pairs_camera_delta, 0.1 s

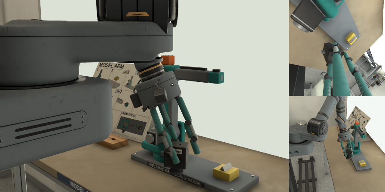R 96 139 768, 37 92 7, 70 -33 64, 50. Base. Camera 373, -1 -98 -19

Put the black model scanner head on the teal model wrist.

position x=+21 y=-26 z=-35 rotation rx=-0.5 ry=+5.4 rz=+1.0 grip=-3 | base forward=+0 left=+0 turn_left=+0.0
